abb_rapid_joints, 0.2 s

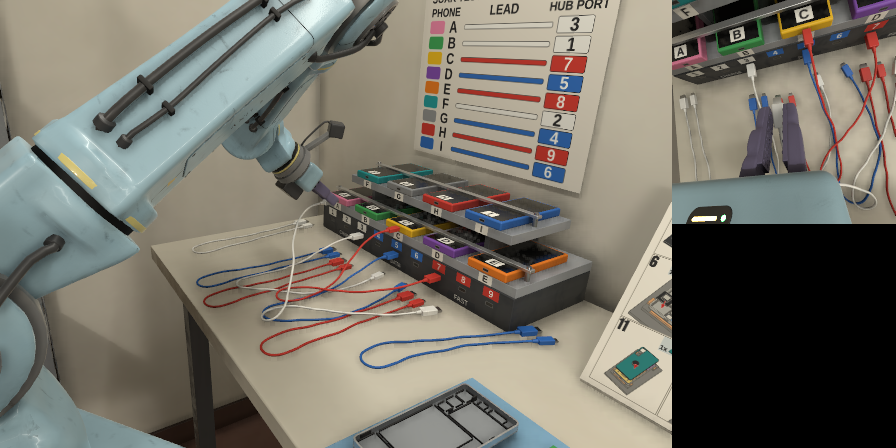R joints 32 53 59 109 93 -81 142, 661 -29 968, 59 -44 -67, -60 -80 0, 11. Torso joints 530. Base. Camera -95 -330 1213, 88 33 -34, 37 -93 3
MoveAbsJ [32.2,53.2,59.0,108.7,92.5,-80.6,142.2], vmax, fine, tool0;
g_MoveTo 11.3;
Set_torso [530.2];
Set_base [0.0,0.0,0.0];

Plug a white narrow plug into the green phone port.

MoveAbsJ [29.2,58.8,57.7,100.3,90.3,-80.1,138.0], vmax, fine, tool0;
g_MoveTo 7.0;
Set_torso [529.1];
Set_base [0.1,0.0,0.0];
